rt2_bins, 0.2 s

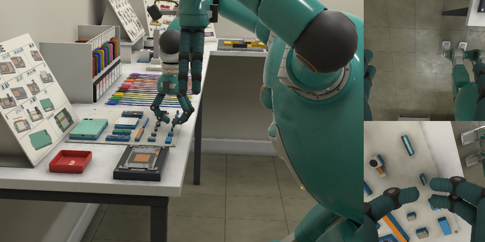R 416 -196 788, -1 0 -100, -95 32 1, 12, tips 0 -15 130, 12 14 131, -12 14 131. L 321 382 1038, 0 0 -100, 0 -100 0, 126, tips 0 75 145, 12 -74 147, -12 -74 147. Base. Camera 250 1468 1251, 8 -96 -26, -100 -9 2

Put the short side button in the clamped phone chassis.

0 129 128 127 127 128 129 232 128 128 128 128 128 128 128 128 128 128 128 128 128 128 128 0 128 128 128 128 128 128 128 128 128 128 128 128
